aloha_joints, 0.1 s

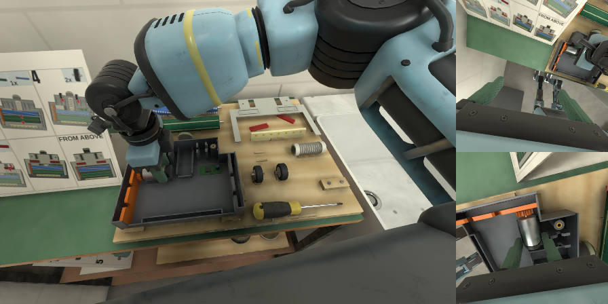R joints 138 -5 -110 84 -68 72 -4, 457 89 50, 0 0 -100, 100 -8 0, 39. L joints 162 58 -89 115 128 -113 65, 357 278 311, 0 0 -100, 0 -100 0, 110. Torso joints 377. Base. Head -12 52. Camera 199 -16 411, 60 -13 -79, -21 -98 0
[2.821, 1.012, -1.550, 2.001, 2.236, -1.965, 1.131, 1.00, 2.410, -0.080, -1.925, 1.458, -1.178, 1.257, -0.077, 0.36, 0.377, 0.000, 0.000, 0.000, -0.210, 0.907]

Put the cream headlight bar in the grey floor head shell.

[2.821, 1.012, -1.550, 2.001, 2.236, -1.965, 1.131, 1.00, 2.416, -0.078, -1.919, 1.458, -1.174, 1.263, -0.078, 0.43, 0.377, 0.000, 0.000, 0.000, -0.210, 0.907]
